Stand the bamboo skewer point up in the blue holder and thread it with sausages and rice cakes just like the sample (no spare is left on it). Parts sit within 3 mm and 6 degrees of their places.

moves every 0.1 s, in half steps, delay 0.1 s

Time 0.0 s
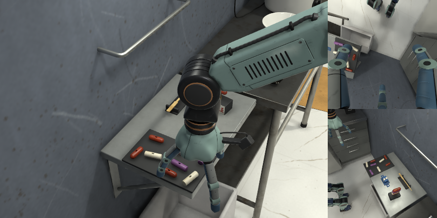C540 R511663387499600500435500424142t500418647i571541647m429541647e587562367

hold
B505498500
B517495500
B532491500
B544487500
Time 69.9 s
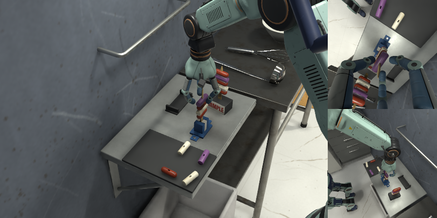C540 R521690491501600497416502554038t500473646i523513646m477514646e559582427

R490428478500482500500
R479472455499462502500
R468526435499446502500
R463550426500438500500
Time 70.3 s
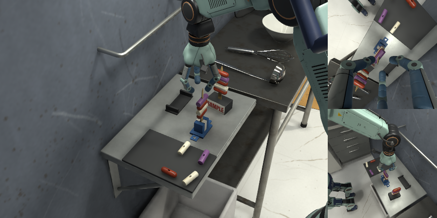C540 R519680485501600498408502540038t500473646i523513646m477514646e561578422

R463554426500436500500
R465554427499438502500
R467554428499438502500
R466554425499436502500
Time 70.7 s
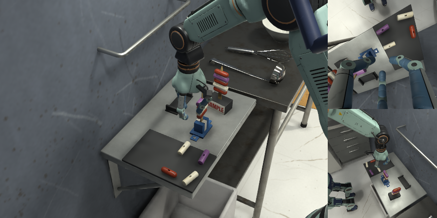C540 R509693467502600499401501487038t500473646i523513646m477514646e555578416

R465552427499438502500
R465554427499438502500
R466552430499440502500
R470546436499444502500
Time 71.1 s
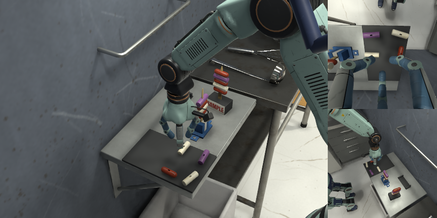C540 R501705451501600500419501442038t500473646i523513646m477514646e548580413

R475538445499454502500
R482526461499468502500
R488518477499480502500
R495508491
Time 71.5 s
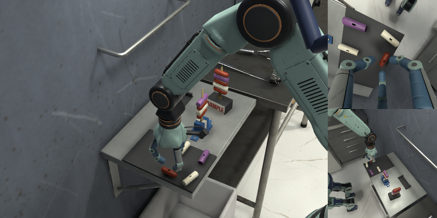C540 R496712440501600500440500420038t500473646i523513646m477514646e543583411

R499502497500498500500
hold
hold
hold
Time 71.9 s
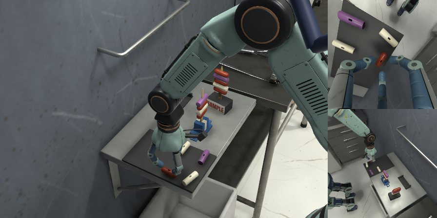C540 R496713440501600500442500418038t500473646i523513646m477514646e543583411

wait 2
R491514500499502502500
R485528500
R487534500500502500500
R492532499
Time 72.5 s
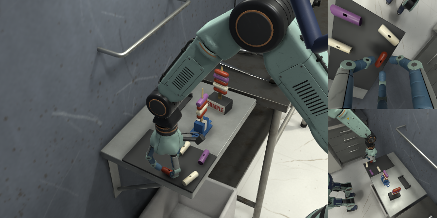C540 R494718440500600500441500419038t500473646i523513646m477514646e540586413

R498524499
R500518500
R500510500
hold
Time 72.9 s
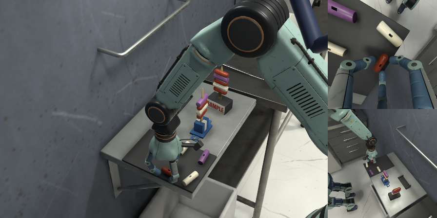C540 R493722440500600500441500419038t500473646i523513646m477514646e538589414

hold
Rt500504500i497498500m503498500
hold
Rt500505500i497498500
Rt500504500i497498500m503498500
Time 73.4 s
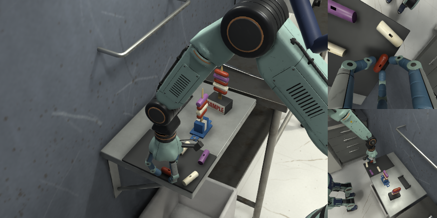C540 R493722439500600500441500419032t500476646i521512646m479512646e538589414

Rt500504500i497498500m503498500
Rt500504500i497498500m503498500
Rt500499500i496498500m504498500
Rt500499500i501500500m504498500
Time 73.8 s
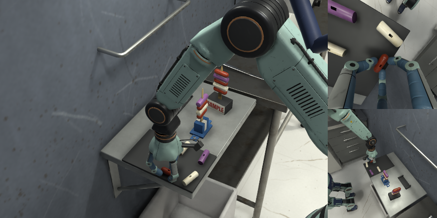C540 R493722439500600500441500419026t500479647i518511647m481511646e538589414

Rm504497500
Rt500501500i499499500m500499500
Rt500505498i494496498m503498498
Rt500507498i491495497m505496497
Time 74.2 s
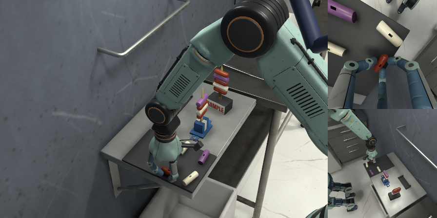C540 R493722439500600500441500419025t500478647i518510647m484510647e538589414

Ri494496497
Rt500506498
Ri497496498m503497498
hold
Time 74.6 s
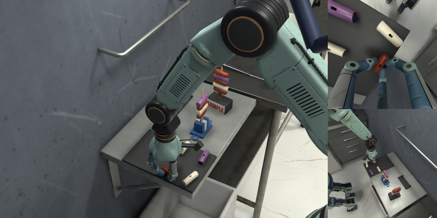C540 R493722439500600500441500419019t500479647i512509645m487509645e538589414

hold
R501482503500502500500
R505458509500508500500
R517438525500522500500
